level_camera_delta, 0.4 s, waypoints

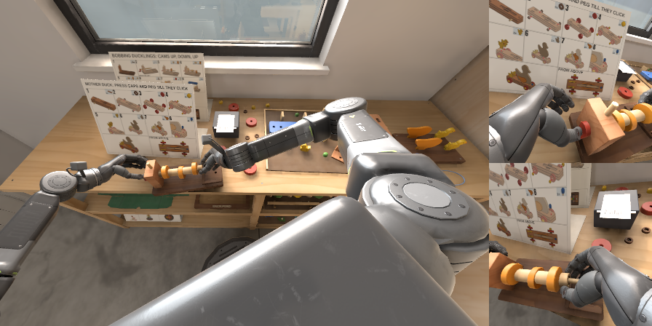R -155 535 330, -67 70 -23, -4 27 96, 22, tips 15 27 124, 21 65 125, 4 63 124, -12 59 122, -28 62 109. L -372 537 322, 74 66 12, 17 0 -99, 40, tips 15 -20 124, 21 -75 125, 4 -75 125, -12 -75 122, -27 -77 110. Base. Head -27 55. Camera 602, 1 83 55, 100 -1 0

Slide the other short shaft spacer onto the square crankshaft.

R499500500500500500486t502505499i499493499m500500500r500500500 L500500500500501501501t502500500i501500500m500500500r500499500l500500500 B500500500 E500500
